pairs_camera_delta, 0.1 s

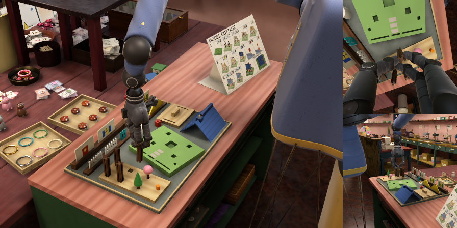R -119 99 1559, 0 82 57, 50 49 -72, 0, tips 0 -12 175, 15 17 178, -15 -4 172. Camera 1107, 0 -82 -57

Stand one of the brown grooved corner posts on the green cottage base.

position x=+42 y=-16 z=+23 rotation rx=-0.6 ry=+2.8 rz=+1.2 thumb thumb_x=+0 thumb_y=+19 thumb_z=-9 index index_x=+0 index_y=-25 index_z=-11 middle middle_x=+0 middle_y=-5 middle_z=-3
